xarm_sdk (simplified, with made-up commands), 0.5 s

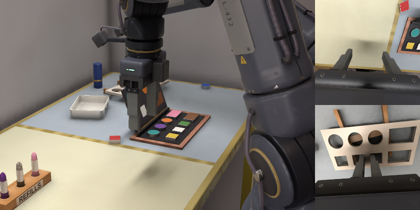R 646 -333 833, 0 0 -100, -3 -100 0, 12. L 398 57 917, 0 0 -100, 14 -99 0, 70. Camera -68 796 1259, 48 -81 -34, -86 -51 2
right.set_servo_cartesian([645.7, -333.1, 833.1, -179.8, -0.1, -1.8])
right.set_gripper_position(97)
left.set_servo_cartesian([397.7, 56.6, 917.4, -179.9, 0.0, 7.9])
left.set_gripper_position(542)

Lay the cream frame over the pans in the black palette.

right.set_servo_cartesian([622.7, -310.1, 902.0, -180.2, 0.1, -0.2])
right.set_gripper_position(59)
left.set_servo_cartesian([397.8, 56.6, 917.3, -179.8, -0.1, 7.9])
